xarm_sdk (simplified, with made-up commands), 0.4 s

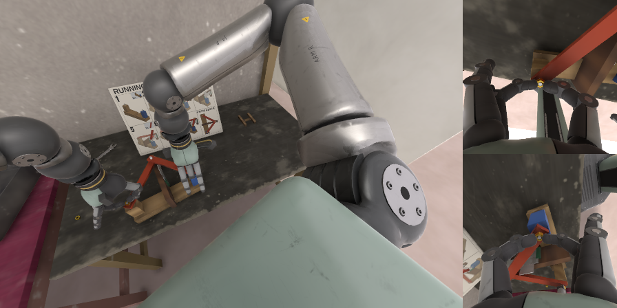R 430 -127 118, 0 0 -100, -93 38 0, 7, tips 0 -14 129, 23 84 143, 0 11 131, -23 77 145. L 460 93 107, 0 0 -100, -7 -100 0, 7, tips 0 14 129, 23 -78 145, 0 -11 131, -23 -87 141. Base. Camera 112 -49 587, 48 -39 -79, -63 -78 0
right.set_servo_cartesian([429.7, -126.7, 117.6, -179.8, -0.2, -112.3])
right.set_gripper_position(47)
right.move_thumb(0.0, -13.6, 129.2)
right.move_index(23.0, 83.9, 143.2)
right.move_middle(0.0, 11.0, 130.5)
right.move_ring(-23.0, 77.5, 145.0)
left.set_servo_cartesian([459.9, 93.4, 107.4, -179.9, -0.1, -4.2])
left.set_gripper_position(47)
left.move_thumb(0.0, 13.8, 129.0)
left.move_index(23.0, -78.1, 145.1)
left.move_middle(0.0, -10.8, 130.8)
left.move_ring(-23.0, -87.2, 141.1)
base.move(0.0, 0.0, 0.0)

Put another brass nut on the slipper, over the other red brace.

right.set_servo_cartesian([430.9, -123.8, 116.8, -179.8, 0.1, -146.9])
right.set_gripper_position(0)
right.move_thumb(0.0, -9.3, 126.2)
right.move_index(23.0, 88.4, 140.1)
right.move_middle(0.0, 0.8, 124.7)
right.move_ring(-23.0, 77.1, 145.2)
left.set_servo_cartesian([460.0, 90.7, 105.7, -179.7, -0.4, -55.6])
left.set_gripper_position(0)
left.move_thumb(0.0, 9.1, 126.3)
left.move_index(23.0, -77.7, 145.2)
left.move_middle(0.0, -3.3, 127.8)
left.move_ring(-23.0, -87.5, 141.0)
base.move(0.0, -0.1, 0.0)
